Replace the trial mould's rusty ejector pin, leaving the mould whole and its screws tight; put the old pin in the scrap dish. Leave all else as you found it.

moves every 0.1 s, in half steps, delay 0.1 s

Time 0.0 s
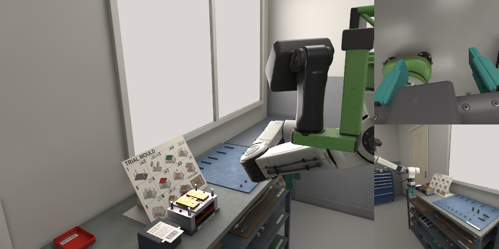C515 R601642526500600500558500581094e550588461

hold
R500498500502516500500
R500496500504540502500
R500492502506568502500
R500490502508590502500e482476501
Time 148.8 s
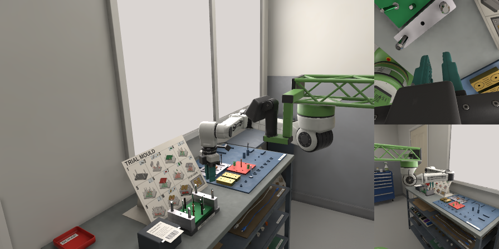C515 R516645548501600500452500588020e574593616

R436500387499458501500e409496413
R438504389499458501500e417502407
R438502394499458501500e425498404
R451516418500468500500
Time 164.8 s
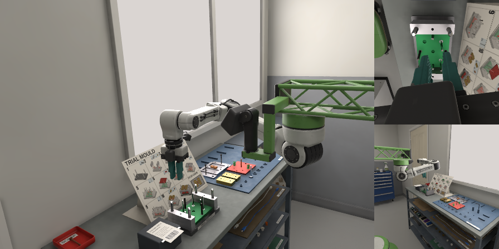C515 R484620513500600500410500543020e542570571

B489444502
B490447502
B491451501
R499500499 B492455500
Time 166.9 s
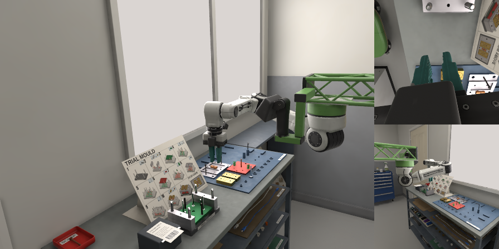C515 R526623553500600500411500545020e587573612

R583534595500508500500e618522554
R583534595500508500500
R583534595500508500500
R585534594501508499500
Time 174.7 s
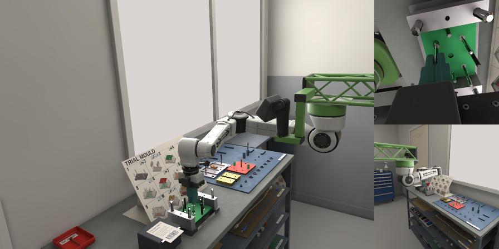C515 R496650514500600501420500560004e553586578

R500510500
R500510500
R500508500
R500504500
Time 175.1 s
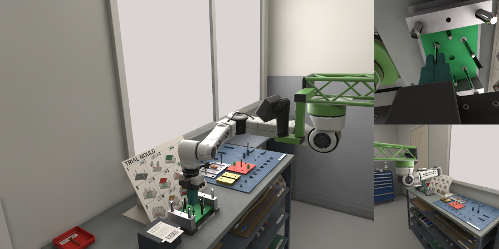C515 R496652514500600501420500560004e553587578

hold
R500500500
R501500499
hold
R503500500
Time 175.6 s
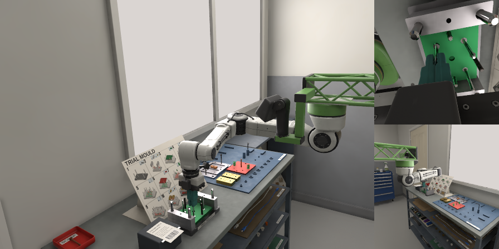C515 R496653514500600501420500560004e553588578

R501500501
R500500503
hold
R499500501
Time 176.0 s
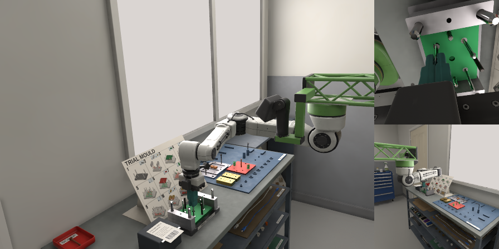C515 R496653514500600500420500560004e553588578

R500502500
R501504499
R501506499
R500504500
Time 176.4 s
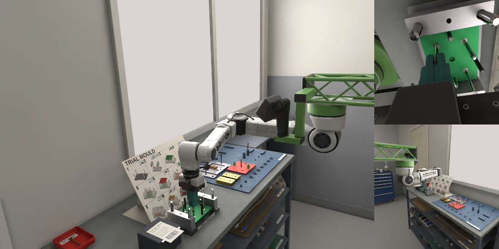C515 R496654514500600501420500560004e553588578

R500502500
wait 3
R501500501500500500516
hold
hold
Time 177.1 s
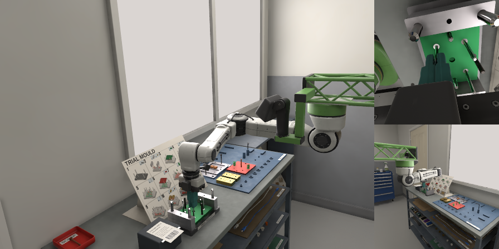C515 R496654514500600501420500560004e553589578

R500500500
hold
hold
hold
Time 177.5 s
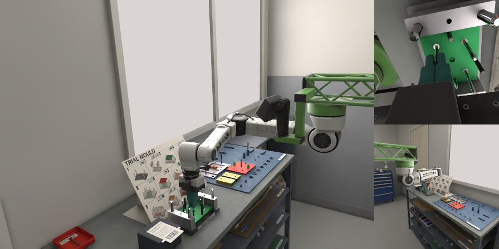C515 R496654514500600501420500560010e553589578

hold
hold
hold
R506470508e507478510
R513444521500504500500e516460521
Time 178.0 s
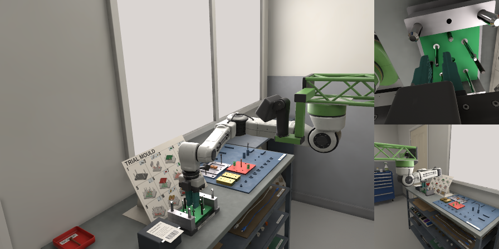C515 R496654514501600501420500560020e553589578

R533448558500520500500e536460552
R553472591500536500500e562472586
R564486612500544500500e579484602
R568494614500544500500e585490597
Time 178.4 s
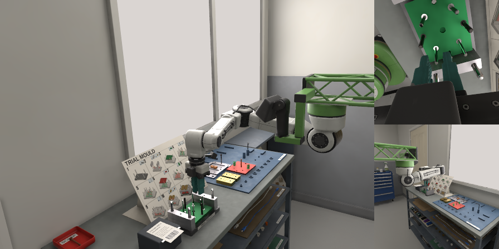C515 R504645529500600501432499573020e560581589

R566500615499542499500e592490589
R568502617499540499500e597490581
R566500615500540500500e600494572
R568500614501542499500e607490565
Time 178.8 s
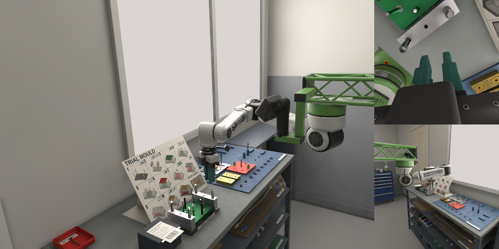C515 R518645553500600500457500590020e580579608

R568498614501542499500
R566498615500542500500
R565500614500540500500e609496540
R566500615499540499500e608494530
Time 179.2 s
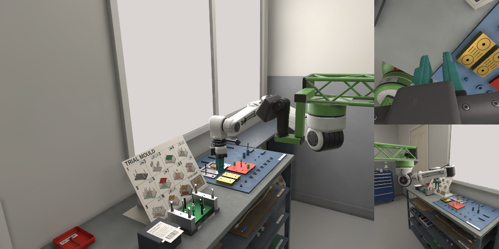C515 R532645577499600500486500599020e603578621

R568500614501542499500e606494523
R568500614501542499500e602498516
R566500612500540500500e598498509
R565500614500540500500e592498503
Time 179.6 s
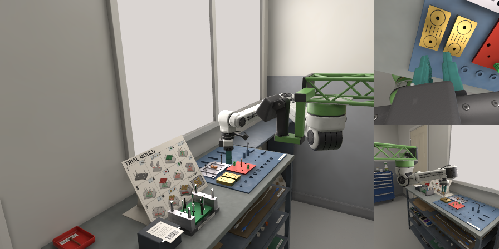C515 R546645601500600500517500599020e626577626

R565498614500542500500e583496498
R565500614500542500500
R566506612500542500500
R561516604501542499500
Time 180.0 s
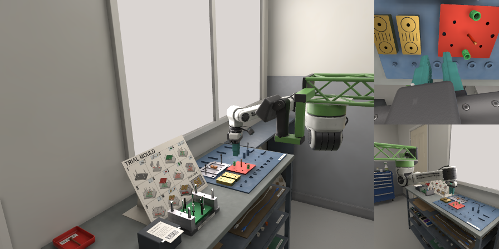C515 R560645625500600499545501589020e644577626

R542534572501528499500e530516498
R522544535
R506532511
hold
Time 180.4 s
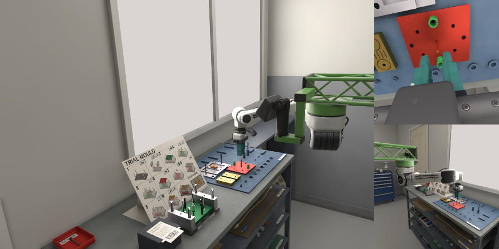C515 R568652638500600499559500580020e652581625

R500500500
hold
R500502500
R500518497500502500500
R500538497500504500500
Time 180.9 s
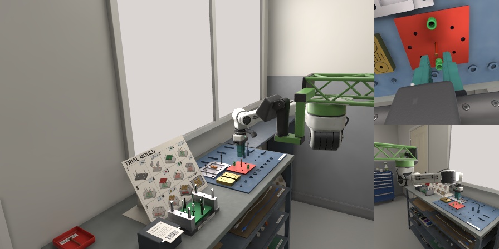C515 R568653639500600500559500581020e652582626

R501550499500504500500
R500552500
R500548500e494524503
R499540499e499518501
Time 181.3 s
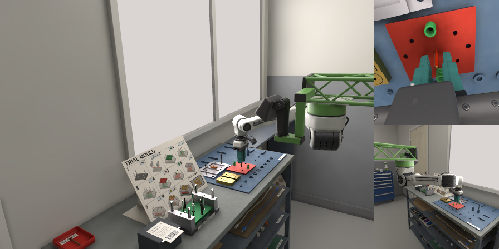C515 R568664638500600500561500579020e652588626

R500528500e500512500
R501522499
R500510500
hold
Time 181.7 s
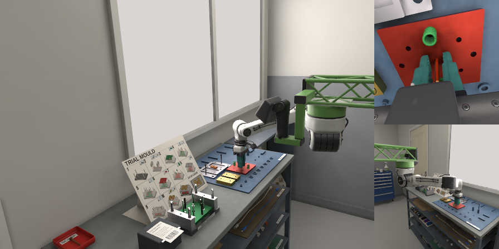C515 R568670638500600500561500579020e651592626

hold
hold
R500500500500500500480
hold
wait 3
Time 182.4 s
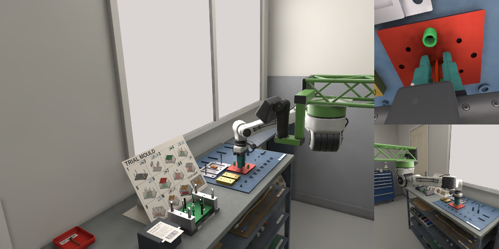C515 R568670638500600500561500579019e651592627

hold
hold
hold
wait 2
R501474499
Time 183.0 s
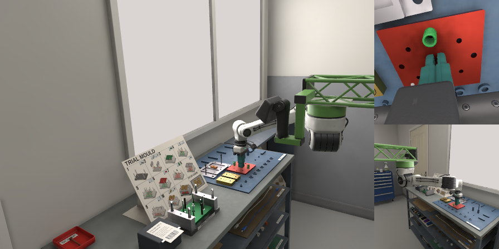C515 R568670638500600500561500579005e651592627

R501448499e501462499
R500416500e504442496
R499398499
R493394490
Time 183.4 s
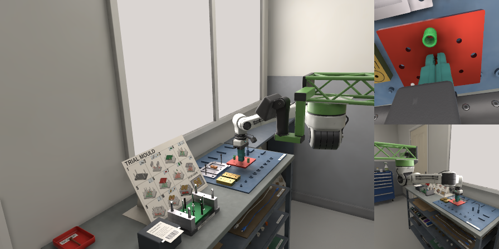C515 R568658638500600500561500579005e652585626

R484400476
R465432447e473456496
R450466423e455470501
R441486409e443482503
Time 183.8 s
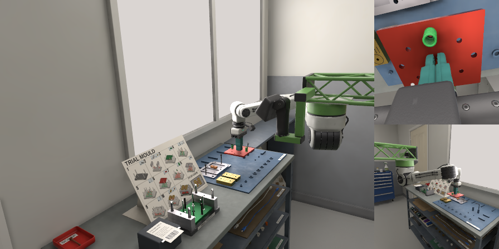C515 R563641630500600500561500579005e650575625

R441494406e438490504
R441498406e432492501
R441498409e429492498
R441496409e424492495
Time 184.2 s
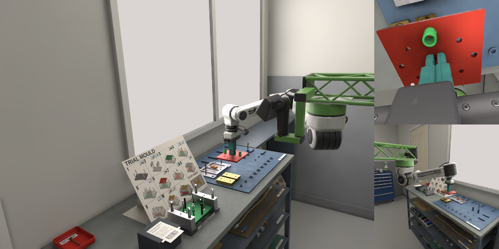C515 R550640611501600500561500579005e637572625

R441496409e421494492
R441498406500498500500e416496488
R441498406e414496483
R442498407e411496477
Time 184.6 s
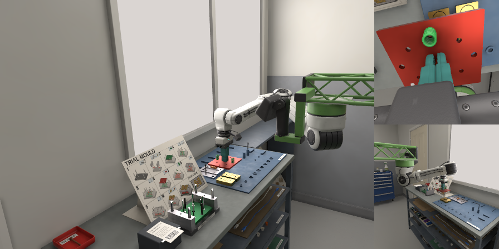C515 R538640591501600500561499580005e619571624

R442498407e412498473
R442496407e412498467
R440496407e412498461
R440496407e412500456
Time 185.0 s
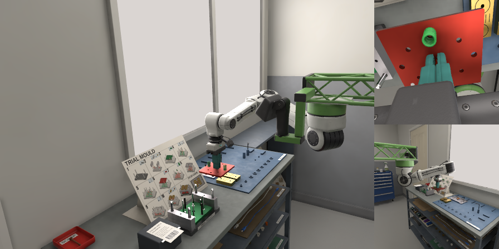C515 R526640572501600500561499580005e600570618

R441496406e416500451
R442496407e416506446
R442496407499498501500e420506442
R442498407e423506436
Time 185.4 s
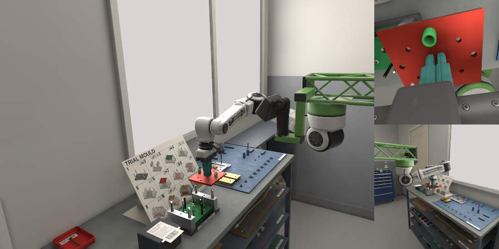C515 R513640552501600500560499580005e581571607

R442498407e426506430
R442502407e430508426
R447510414
R461526437
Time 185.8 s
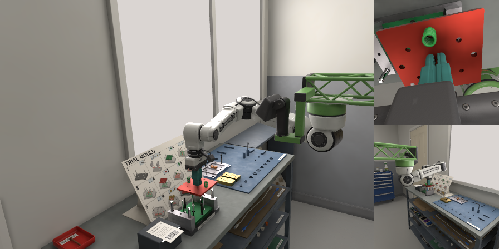C515 R501641532501600500560500580005e565573593

R477536463
R489526486
hold
hold
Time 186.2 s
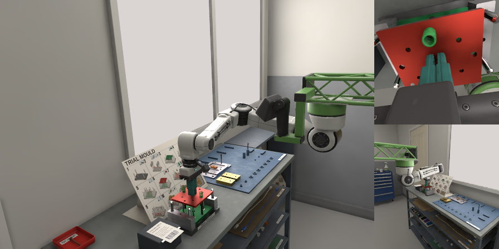C515 R496647525501600500560500580005e558578584

R501496501
hold
R501498501500502500500
R503500500500504500500
R501504499
R500508500
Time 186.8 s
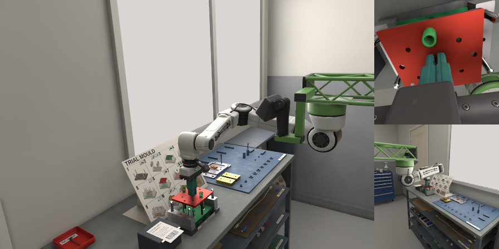C515 R496647525500600500561500579005e558578585

R500508500
R500508500
R501508499
R500508500
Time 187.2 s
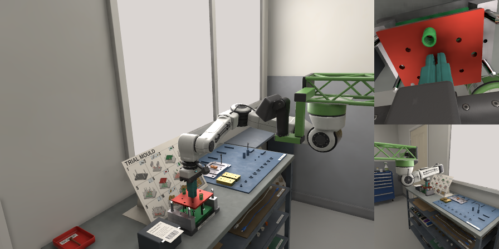C515 R496650525500600500561500579005e558579585

R501508501
R501508501
R500508500e500500500
R500508500e499500499
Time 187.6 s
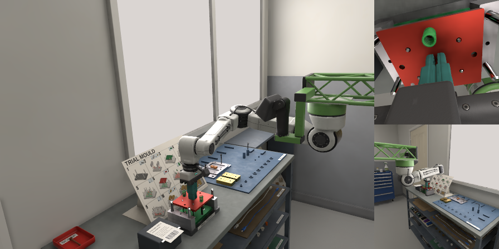C515 R496652526500600500561500579005e558581585

R501508499e499502499
R501508499e499504499
R501508499
R500508500
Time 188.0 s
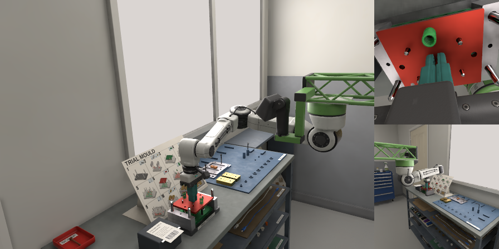C515 R496654525500600500561500579005e557581585

R500508500
R500508500
R500508500
R500508500
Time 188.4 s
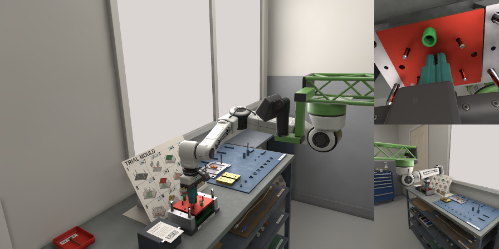C515 R496657525501600500561500579005e557583585

R500508500
R503508500
R503508500
R500508500
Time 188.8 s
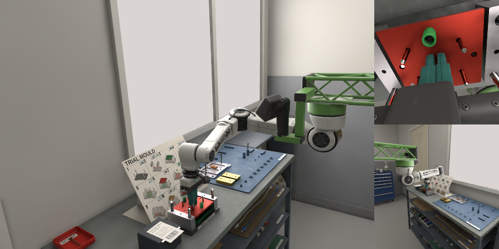C515 R496659525500600500561500579005e557584585

R500508500
R500508500
R500508500
R500508500
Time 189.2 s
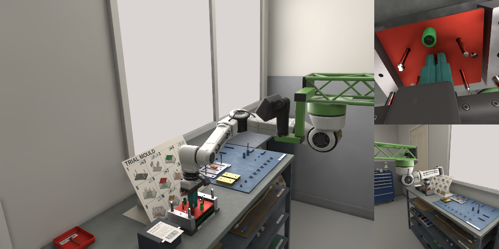C515 R496662525501600500561500579005e557586585

R500504500
hold
R499498499
hold
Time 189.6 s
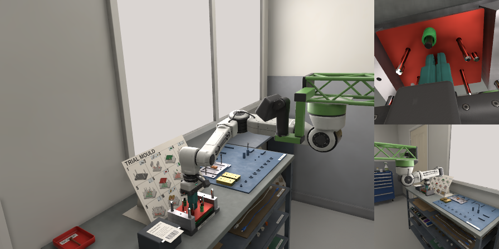C515 R496663526500600500561500579005e556587585

R501498499
R503498500
hold
R501498501
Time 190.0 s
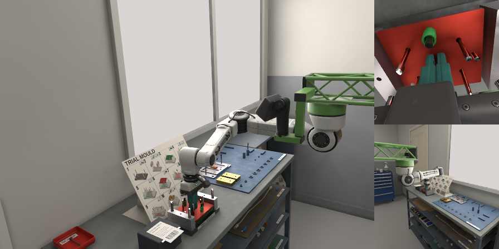C515 R496664525500600500561500579005e556587584

R499498501
hold
R500498500
hold
R500502500
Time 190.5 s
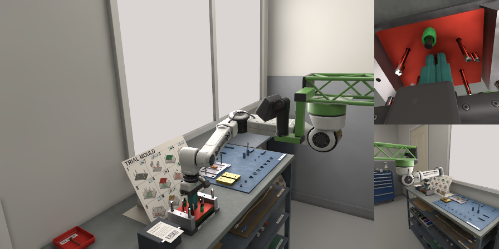C515 R496664525501600500561500579005e556587585

R500506500
Re499494496
hold
hold
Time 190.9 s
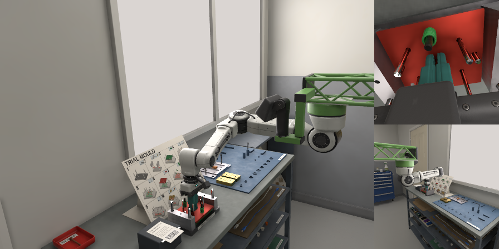C515 R496665525501600500561500579005e556587584

hold
R500502500501500501515
hold
R500500500500500500500
hold
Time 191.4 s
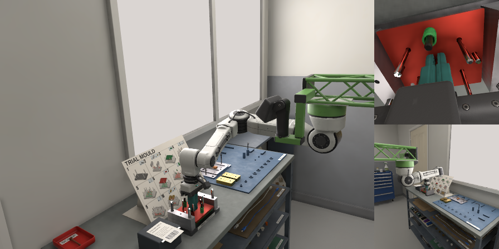C515 R496665525500600500561500579005e556587584

hold
hold
hold
hold
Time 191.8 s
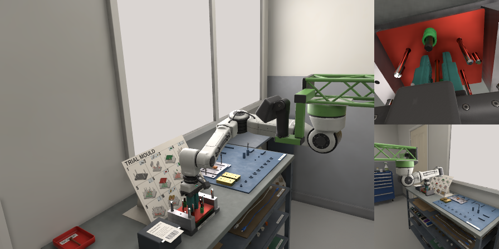C515 R496665525500600500561500579020e556587584

R500470500500500500520
R501436501
R506410517e516448513
R512408537e529442525
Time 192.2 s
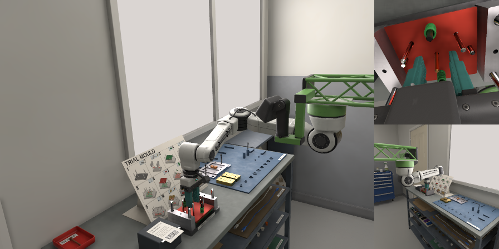C515 R496656526500600500561500579040e557584585

R521434573e546454548
R531468603
R535490621
R535496624500498500500e572498573
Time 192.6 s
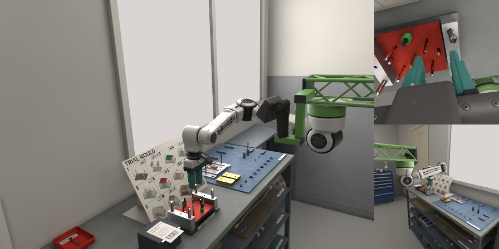C515 R501645543500600500561500579040e566575594

R535500624e571496564
R535500621e573496557
R535500621e573500551
R537500623e570502546
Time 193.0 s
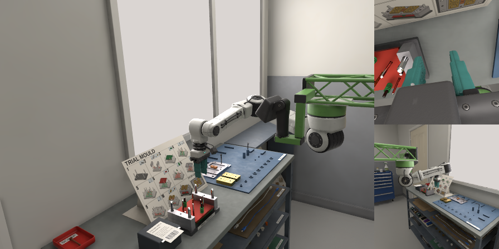C515 R508645569500600499560501580040e582574608

R535498624501498499500e567504540
R534500623e564506535
R535500621e561506529
R537500623e557506525
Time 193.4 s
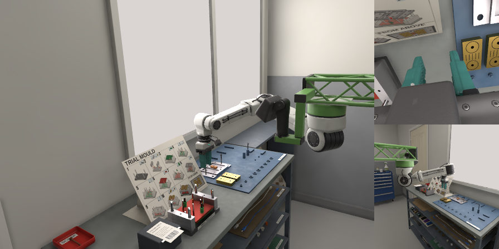C515 R516645595500600500560500580040e596575617

R537498623e554508522
R535500621e547510518
R535506621e538514515
R534516617e530520512
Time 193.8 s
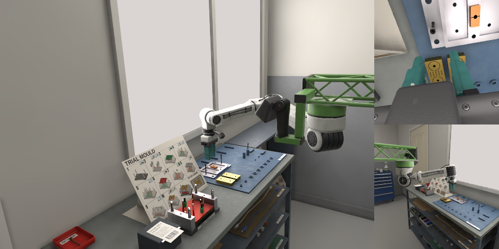C515 R523645621500600500560500580040e608577622

R528546594501498501500e521536512
R519578566e510546510
R507580535
R503564511
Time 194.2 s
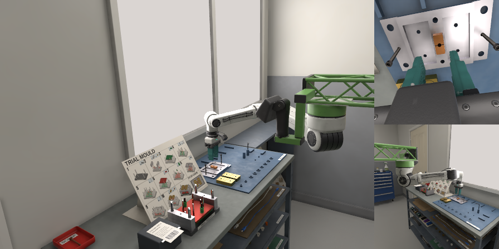C515 R528657639500600500559500581040e613584625

R501536499
hold
R500500500
hold
R500502500
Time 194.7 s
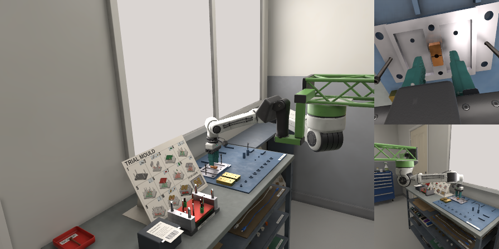C515 R529663640500600500559500581040e613589625

R500512500
R500522500
R500524500
R500522500
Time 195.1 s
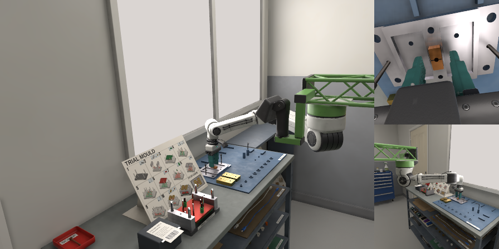C515 R529666640500600500559500581040e612591625

R499520499
R499518499500502500500
R500510500
hold
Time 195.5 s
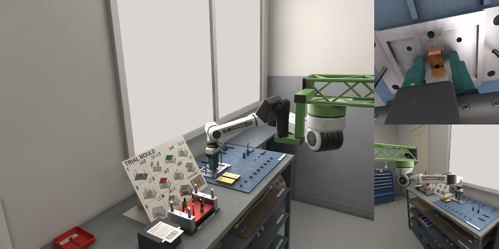C515 R528670639500600500560500580040e612594625

hold
hold
R501500499500500500460
hold
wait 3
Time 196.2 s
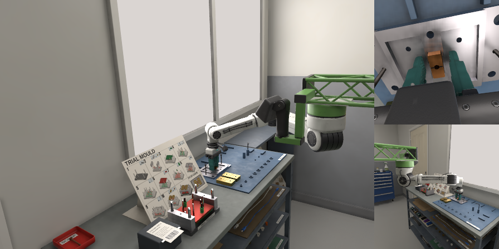C515 R529671639500600500560500580034e612594625

R500498500
hold
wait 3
R500476500e497482500
R500448500e501462499
